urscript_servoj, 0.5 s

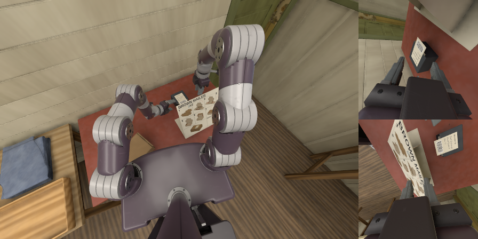R joints 9 24 10 101 0 44 -105, 453 -252 340, -1 1 -100, 100 9 -1, 28. L joints -17 59 29 83 -45 -54 -83, 515 -88 152, 44 -74 -51, -26 43 -86, 66. Torso joints 855. Base. Camera 6 -17 911, 44 -11 -89, -24 -97 0
servoj([0.1606, 0.4214, 0.1802, 1.7693, 0.0053, 0.7755, -1.8255]) # right
rq_move(179) # right
servoj([-0.3036, 1.0373, 0.5020, 1.4547, -0.7927, -0.9352, -1.4501]) # left
rq_move(76) # left
set_torso([0.855])
set_base([0.000, 0.000, 0.0000])

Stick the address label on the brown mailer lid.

servoj([0.1601, 0.4208, 0.1804, 1.7699, 0.0049, 0.7753, -1.8246]) # right
servoj([-0.4703, 1.4720, 0.5078, 1.0641, -0.3835, -1.3302, -1.4447]) # left
rq_move(157) # left
set_base([0.000, 0.000, -0.0004])
